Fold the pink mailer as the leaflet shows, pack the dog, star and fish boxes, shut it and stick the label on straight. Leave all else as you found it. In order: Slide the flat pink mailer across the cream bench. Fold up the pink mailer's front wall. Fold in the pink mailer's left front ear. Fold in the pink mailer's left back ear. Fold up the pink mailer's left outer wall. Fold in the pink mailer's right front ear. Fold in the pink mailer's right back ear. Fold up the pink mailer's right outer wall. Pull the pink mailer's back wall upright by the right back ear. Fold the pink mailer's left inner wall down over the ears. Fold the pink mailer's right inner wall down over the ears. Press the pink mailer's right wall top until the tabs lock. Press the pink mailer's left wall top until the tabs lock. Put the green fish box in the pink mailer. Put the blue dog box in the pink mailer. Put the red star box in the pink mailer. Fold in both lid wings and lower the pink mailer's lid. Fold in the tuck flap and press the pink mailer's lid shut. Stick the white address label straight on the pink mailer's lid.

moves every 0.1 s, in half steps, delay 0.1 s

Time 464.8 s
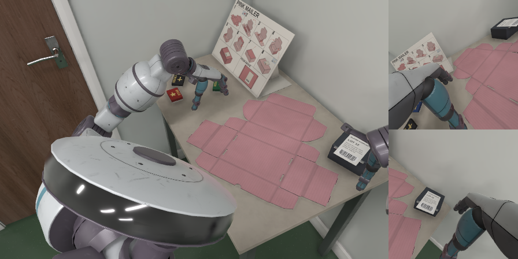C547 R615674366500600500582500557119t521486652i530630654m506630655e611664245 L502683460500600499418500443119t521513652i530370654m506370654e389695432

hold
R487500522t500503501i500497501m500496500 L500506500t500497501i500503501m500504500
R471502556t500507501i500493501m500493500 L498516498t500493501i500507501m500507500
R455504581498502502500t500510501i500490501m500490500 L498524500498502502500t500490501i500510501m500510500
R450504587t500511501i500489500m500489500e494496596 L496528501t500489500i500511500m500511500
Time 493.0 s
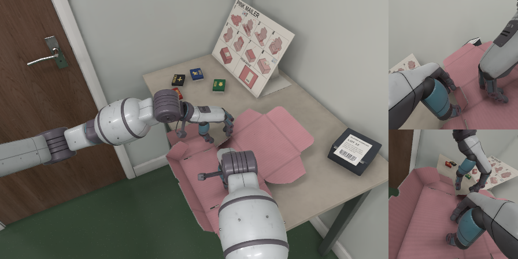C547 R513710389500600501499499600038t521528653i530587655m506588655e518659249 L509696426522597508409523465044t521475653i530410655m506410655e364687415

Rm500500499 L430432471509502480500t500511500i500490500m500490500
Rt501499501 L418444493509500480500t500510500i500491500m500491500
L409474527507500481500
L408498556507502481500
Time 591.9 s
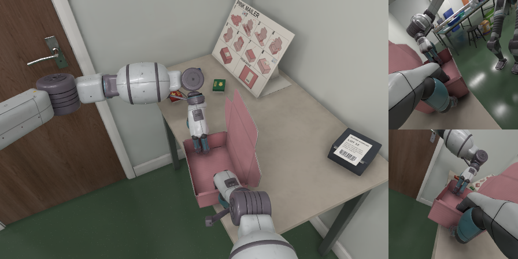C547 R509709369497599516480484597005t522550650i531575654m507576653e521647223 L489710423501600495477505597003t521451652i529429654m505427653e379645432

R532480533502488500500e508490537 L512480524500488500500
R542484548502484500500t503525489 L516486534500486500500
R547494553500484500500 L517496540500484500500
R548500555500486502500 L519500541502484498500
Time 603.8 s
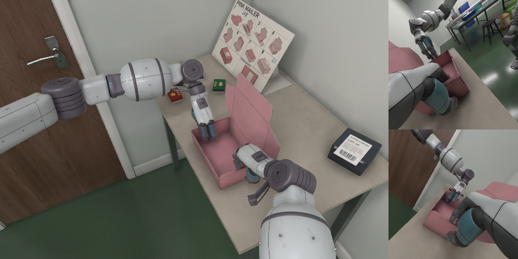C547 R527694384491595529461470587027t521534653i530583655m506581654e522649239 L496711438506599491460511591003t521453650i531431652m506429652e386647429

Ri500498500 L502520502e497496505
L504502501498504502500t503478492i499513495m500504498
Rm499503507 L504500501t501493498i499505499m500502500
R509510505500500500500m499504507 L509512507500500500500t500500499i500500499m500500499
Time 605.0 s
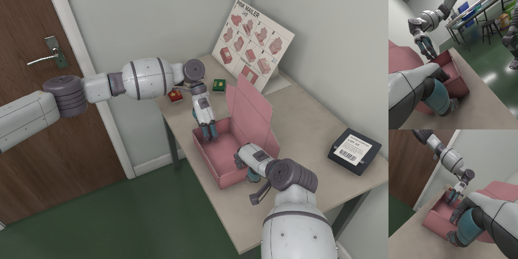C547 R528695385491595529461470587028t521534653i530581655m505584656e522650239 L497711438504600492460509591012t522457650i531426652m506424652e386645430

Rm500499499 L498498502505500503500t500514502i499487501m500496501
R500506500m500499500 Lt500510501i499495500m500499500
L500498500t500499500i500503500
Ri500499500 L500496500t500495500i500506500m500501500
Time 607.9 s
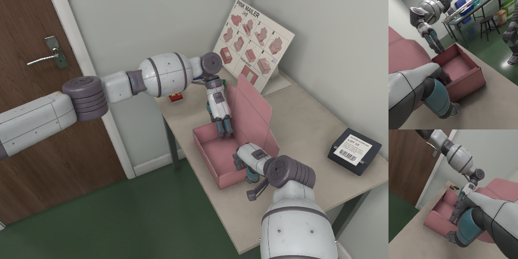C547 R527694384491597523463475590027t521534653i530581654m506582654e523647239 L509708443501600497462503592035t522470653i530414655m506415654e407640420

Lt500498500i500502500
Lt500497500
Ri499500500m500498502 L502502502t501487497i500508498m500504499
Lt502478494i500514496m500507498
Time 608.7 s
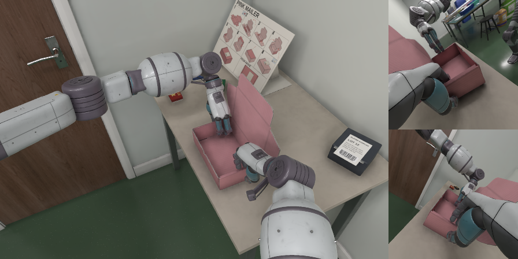C547 R527694384491597523463475590027t521534653i529582655m506580654e523647239 L509708444502600498462502592007t523451649i530425652m506422652e406640420

Rm500500503 Lt502482493i500515495m500506498
Rm500501503 Lt502482492i499515494
Lt502477490i499519493m501509497
Li499520493
Rm500502502 Lt503477490
Lt503475489i500520492m500509497
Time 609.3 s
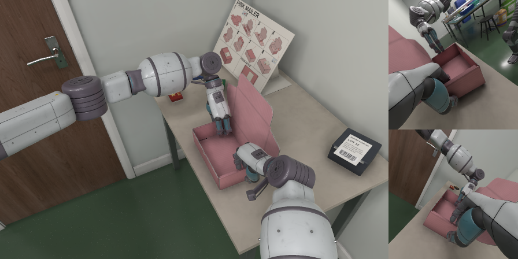C547 R527694384491597523463475590027t521534653i529582655m506580654e523647239 L509708444502600498462503592003t523450649i529427653m506426652e406640420

Rm500502502 Lt503474489i500521492m500510497
Rm500502503
Rm500502503
Ri501499499
Rm500503503
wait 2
L503504504
hold
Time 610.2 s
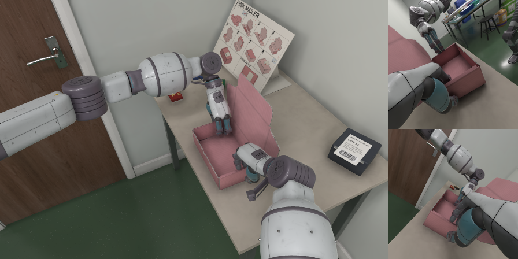C547 R527694384491597523463475590027t521534653i530581654m506582654e523647239 L509708444502600498462503592003t523450650i531428654m506426653e406640420

hold
hold
R491486508
R479450520
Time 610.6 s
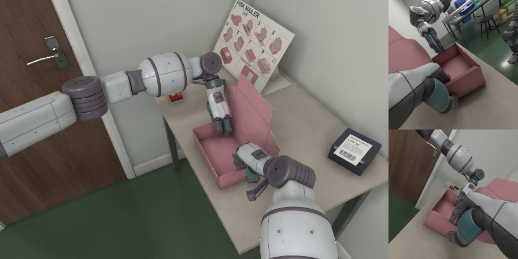C547 R527694384491597523463475590027t521534653i530581654m506582654e523647239 L509708444502600498462503592003t523450650i531427654m506426654e407640420

R460444551e508468547
R443466574m500498498e504476570
R433492588e498490584
R436500592m500498498e492498586
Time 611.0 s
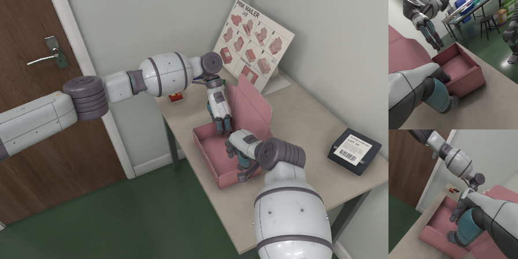C547 R519686393490597521463477590028t521534653i530581654m506584657e524642247 L509708444502600498462503592003t523450650i531428654m506426654e407640420

R436502592e488500587 L502502500
R436502592500500500500e484498588
R436502590e480498588
R435504588e476500587
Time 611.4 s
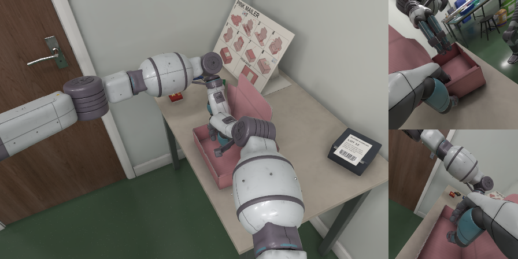C547 R506686412490597520463478590027t521534653i530581654m506582655e522641266 L510709444501600498462503592003t523450650i531428654m506426654e407640420

R441520583e473508580
R451532571e473514569
R471528543e482512539
hold
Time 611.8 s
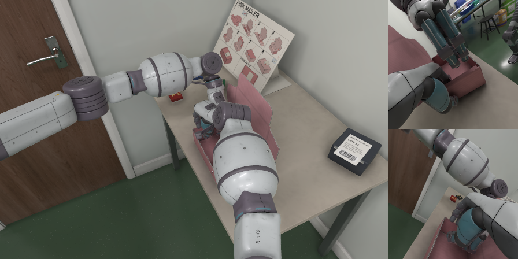C547 R494690429490598520463478590027t521534653i530581654m506582655e516642283 L510709444502600498462503592003t523450650i531428654m506426654e407640420

hold
hold
hold
hold
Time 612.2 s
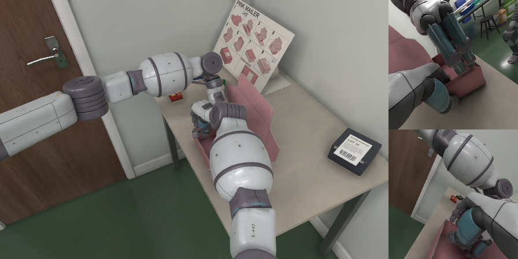C547 R493691431491597520463477590027t521534653i530581654m506582655e515643284 L510708444502600498462503592003t523450650i531428654m506426654e407640420

R498500500 Lt504473488i498521491m501510495
R496498499
R495496497
hold
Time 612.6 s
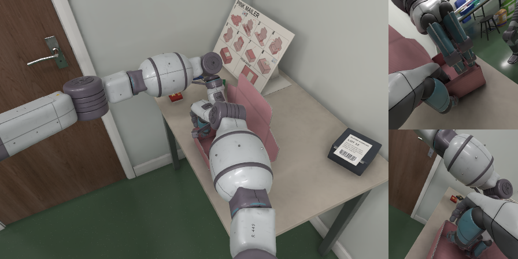C547 R492691431491597520463477590027t521534653i530581654m506582655e515643284 L510709444502600498462503592003t524450650i531428654m507426653e407640420

hold
hold
R507508503
R511516504
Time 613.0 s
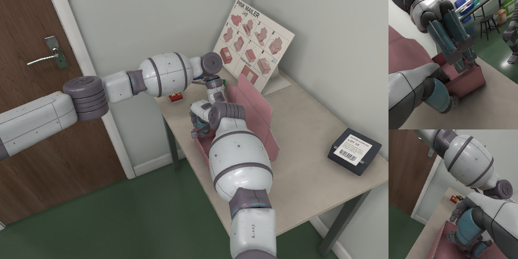C547 R492690430491597521463477590027t521534653i530581654m506582655e516643284 L510709444501600498462503592003t524450650i531428654m507426653e407640420

R509524503
R502526500
R500530498
R500538498m500502501
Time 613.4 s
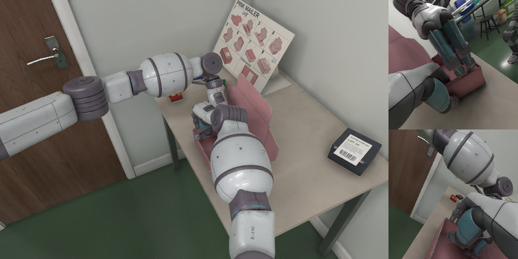C547 R494693431490597522463476590027t521534653i530582654m506580653e515645284 L510709444502600498462503592003t524451651i530428654m507426653e407640420

R500548498i499500501
R500556498m500503502
R500562498m500503503
R500566498i500498500m500504505
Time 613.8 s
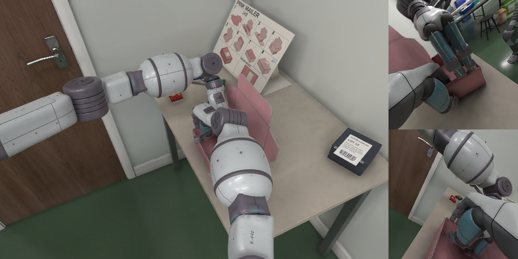C547 R494694431490596525464474589027t521534653i530583655m506580651e514647284 L510709444502600498462502592003t523451651i530428654m507426653e407640419

R500566498
R500566498m500505506
Ri500497500
Rm499506507
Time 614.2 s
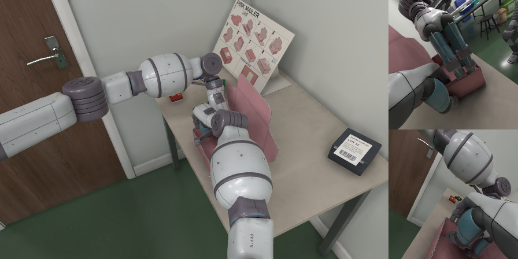C547 R494694431490596526464472589027t521534653i530583655m506580651e514649283 L509709444502600498462502592003t522451651i530428654m507426653e407640419

Rm499507507
Ri500496500m499508507
Rm499509507
Rm499509507 Lt504481493i499514495m500507497
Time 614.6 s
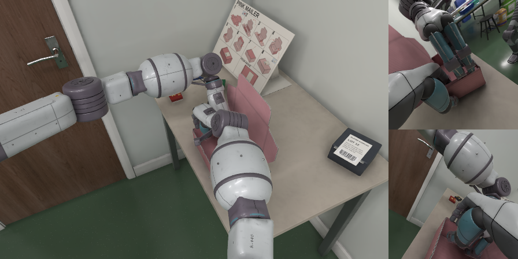C547 R494694431490596527464472589027t521534653i530583655m506579652e514649283 L509709444502600498462502592004t522451651i530428654m507426653e407640419

Ri500495499m499510508 Lt501495499i500503499m500502500
Lt500501500i500499500m500499500
Ri500494498m499510507
Ri500492498m499510506 Lt501499499i500499500m500499500
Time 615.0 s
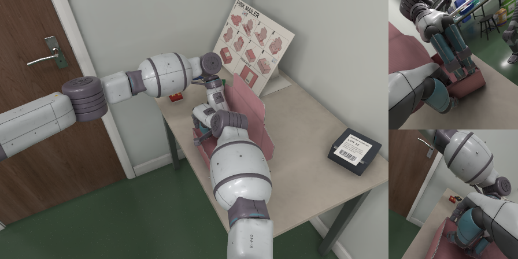C547 R494694431490596527464472589028t521534653i530585656m506580654e514649283 L509708443502600498462502592007t521454652i530427654m507426654e407640419

Ri500491498m499511506 Lt501499499i500499500m500498500
Ri500490498 Lt501501499i500497500m500497500
Rm499512506 Lm500498500
Ri500489497 Li500499500m500500499
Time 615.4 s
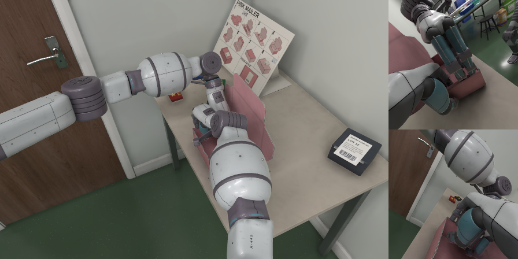C547 R494694431491596527464472589028t521534653i530585655m506580654e514649283 L509708443502600498462502592011t522455651i530425654m507423654e407640420

Ri500488497m499513506 Lm500501500
Ri500487497 Lt500504500i500498500m500498500
L505506503496502501500t499512502i500493501m500493501
Ri500486496m499514506 L506500501494504499500t499513502i500491501m499492501
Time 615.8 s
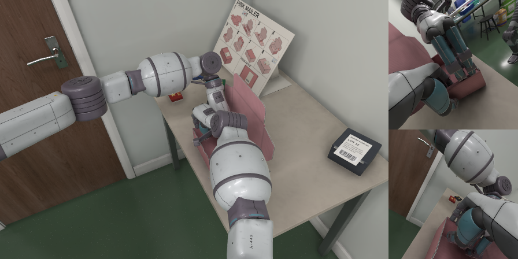C547 R494694431490596527464472589028t521534653i530585655m506580654e514649283 L509708443502600498462502593014t522457651i530423654m507422654e407640420

Ri500485496 L506494501e506488499
Ri500484496m499515507 L505480505m499497500e497480507
L505452507t500502501e488472514
Ri500483496m499516507 L503430506e487468520
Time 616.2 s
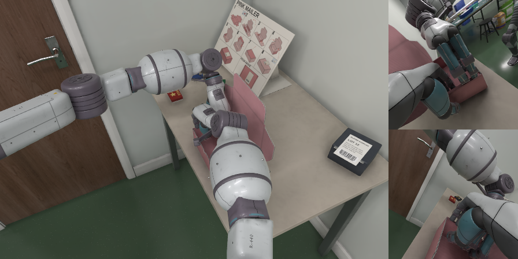C547 R494694431490596527464472589028t521534653i530585655m506580654e514649283 L509703442502600496464505593033t521469653i530415655m506415654e407638420

L505418505e485460519
Ri500482495m499517507 L505430505
Ri500481495 L505466505
Rm500518507 L503496508
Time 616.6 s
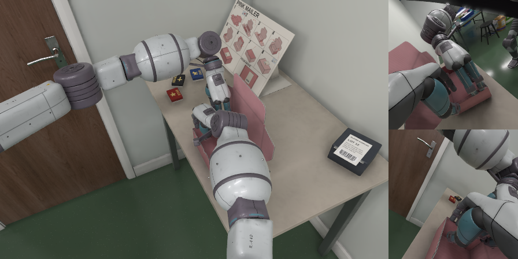C547 R494694431490596527464472589028t521534653i530585655m506580654e514649283 L509686442503600496464504593034t521470653i530415655m506415654e404631423

Ri500480494
Rm499519507
Ri500479494
Ri500478494m499520507
L508512509
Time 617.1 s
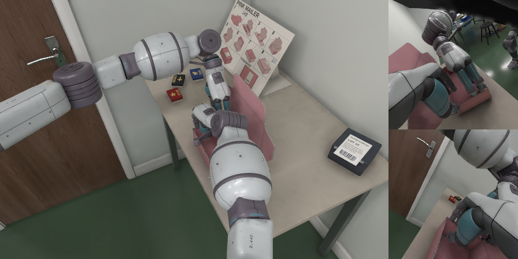C547 R494694431490596527464471589028t521534653i530585655m506580654e514649283 L509686442502600496464505593034t521470653i530415655m506415654e404630424

Ri500477493m499521507 L508514511
hold
Ri499476492m498522507 L505510507
hold
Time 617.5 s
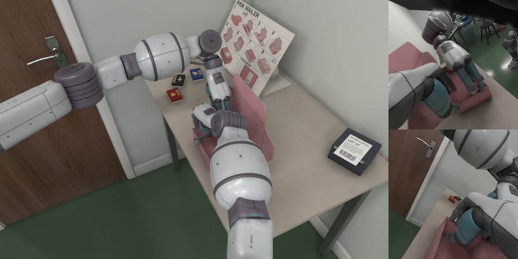C547 R494694431490596527465471589028t521534653i530585655m506580654e514649283 L510687443502600496464505593034t521470653i530415655m506415654e405630423

Ri499475492m498523507
R500562500 L505510507
R500526500i500474491m498524507e499484518
R500482500m498525507e507460515
R513456482i500473491m499525507e517452491
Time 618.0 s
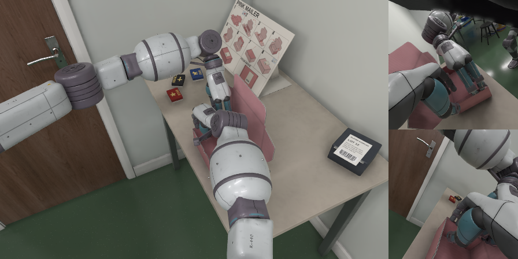C547 R494694431490596525465473589027t521534653i530584655m506580654e514648283 L510687443502600496464505593034t521470653i530415655m506415654e406630423

R530446450i500500501m500502500
R547460417i500517507m502484496
R557484401i500520507m501481495e528496410
R562502398i500514503m501486495e524500403
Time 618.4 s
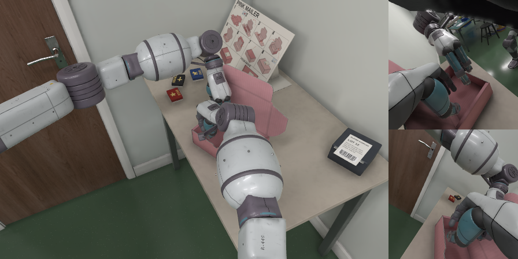C547 R499686422491597521463477590027t521534653i530567651m505596659e519641275 L510688444502600495464505593034t521470653i530415655m506415654e405630423

R563506400i500507501e519504406
R561504401e515504404
R560504399e511502405
R562502398e507500408
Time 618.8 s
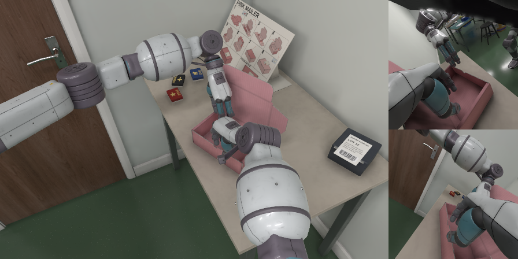C547 R512686401491597521463477590027t521534653i530581654m506582654e523642255 L510688444502600496464505593034t521470653i530415655m506415654e405630423

R561504401e502502413
R541504432e500500441
R518502473
hold
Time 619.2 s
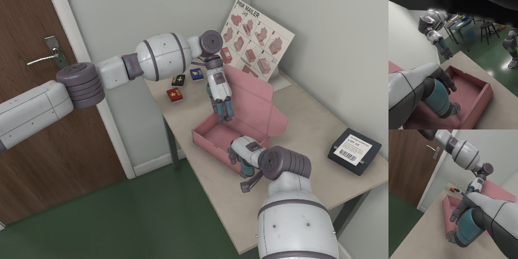C547 R523686382491597521463477590027t521534653i530582654m506582654e524642237 L510688443502600496464505593034t521470653i530415655m506415654e406630423

hold
R509500458508506509500 L470476515500494500500
R520500412515512518500 L442450530500486498500
R525500382520516521500e475522362 L424436545499480496500e390482559
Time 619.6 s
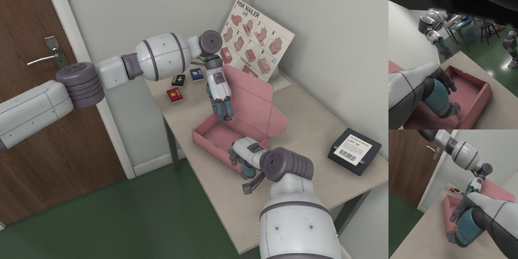C547 R524686380489597522465475590028t521534653i530582654m506582654e524642234 L509687445502600495463505593034t521470653i530415655m506415654e403630424

R518496388520516521500e470516367 L426436545499480496500e400478547
R522498389520518521500e462512370 L428446555499478496500e406480542
R522502391518518521500e457510373 L431454558498478498500
R520500391517518519500e451502378 L429458560498478498500
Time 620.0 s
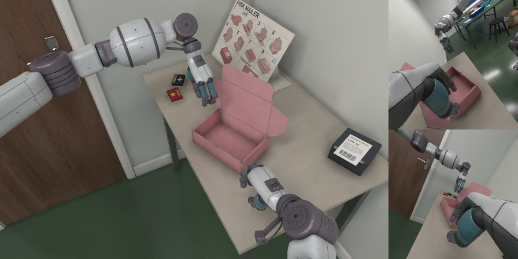C547 R528685357479590537480459589028t521534653i530582654m506582654e518646206 L494674454505600497449505586034t521470653i530415655m506415654e381626435

R513498396517518517500e451494388 L427460559499478496500
R507498432510512511500 L423466559501476496500
R502498473 L426476557502478498500
R500500502500500502500 L454488540500486498500
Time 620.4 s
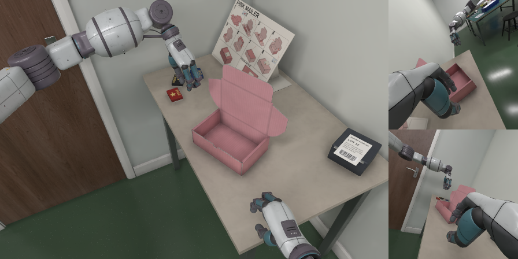C547 R531684338475583550496448585028t521534653i530582654m506582654e509645184 L479665466508600498436507577034t521470653i530415655m506415654e363623440

L483502517
L502502500
hold
hold
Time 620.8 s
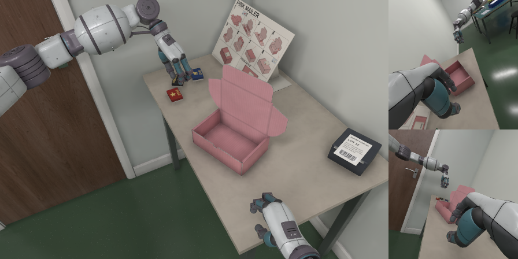C547 R531685338474583550496448585028t521534653i530582654m506582654e509645185 L473664472509600498431508572034t521470653i530415655m506415654e356623442

hold
L498502500
R500500500 L498498498
R500498498 L495496495
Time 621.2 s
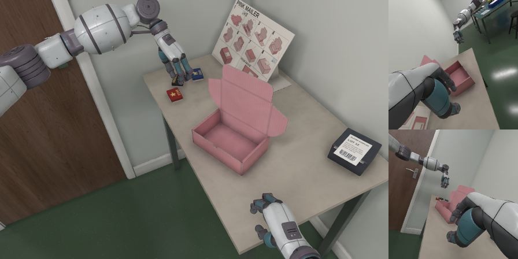C547 R531684338474583550496448585028t521534653i530582654m506582654e509645184 L473664472509600498432507573034t521470653i530415655m506415654e357623441

R498498498 L495494497
hold
hold
hold
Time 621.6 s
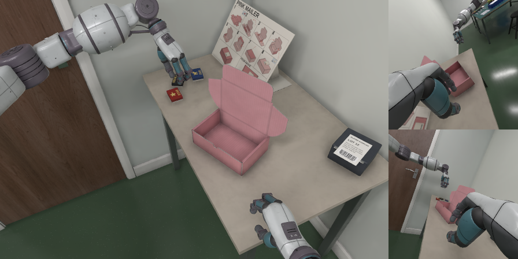C547 R530684338474583550496448585028t521534653i530582654m506582654e509645184 L472663471509600498432507573034t521470653i530415655m506415654e356623442

hold
L500500498 B504500501
B514499505
B529499511
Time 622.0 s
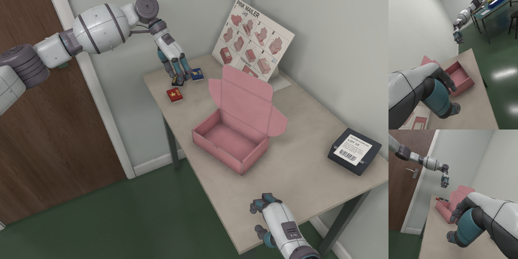C547 R530684338474583550496447585028t521534653i530582654m506582654e509645185 L472663471509600498432507573034t521470653i530415655m506415654e356623442

B543499517
B554499521
B561499524
B562498524
